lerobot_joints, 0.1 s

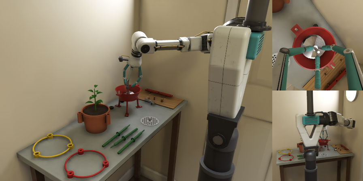R joints 61 58 -70 109 60 -82 121, 619 -332 978, 28 -5 -96, 28 -95 14, 30, tips 0 -22 199, 18 10 199, -19 10 199. Torso joints 466. Base. Camera -114 751 1488, 49 -78 -38, -84 -54 2
{"j1.pos": 61.2, "j2.pos": 57.8, "j3.pos": -70.0, "j4.pos": 108.6, "j5.pos": 59.7, "j6.pos": -81.8, "j7.pos": 121.5, "grip.pos": 17, "thumb_x.pos": 0.0, "thumb_y.pos": -21.6, "thumb_z.pos": 199.5, "index_x.pos": 18.3, "index_y.pos": 10.4, "index_z.pos": 199.4, "middle_x.pos": -18.6, "middle_y.pos": 10.4, "middle_z.pos": 199.2, "t1.pos": 465.5, "forward.pos": 0.0, "left.pos": 0.0, "turn_left.pos": 0.0}

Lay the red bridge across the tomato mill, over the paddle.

{"j1.pos": 60.6, "j2.pos": 64.9, "j3.pos": -69.2, "j4.pos": 115.1, "j5.pos": 55.9, "j6.pos": -79.7, "j7.pos": 124.8, "grip.pos": 28, "thumb_x.pos": 0.0, "thumb_y.pos": -31.3, "thumb_z.pos": 199.5, "index_x.pos": 27.1, "index_y.pos": 15.3, "index_z.pos": 199.4, "middle_x.pos": -27.4, "middle_y.pos": 15.2, "middle_z.pos": 199.2, "t1.pos": 465.3, "forward.pos": 0.0, "left.pos": -0.1, "turn_left.pos": 0.0}
